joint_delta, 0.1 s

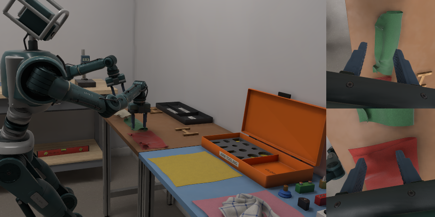R joints 62 -14 -49 50 38 -101 138, 530 70 47, 0 1 -100, 100 -2 0, 51. L joints 64 60 -53 107 72 -95 -61, 492 311 163, 26 -1 -96, 95 -18 26, 46. Torso joints 365. Base. Camera 0 -1504 526, 38 90 -23, 92 -38 3

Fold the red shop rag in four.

R489499496486493521493500 B500500500
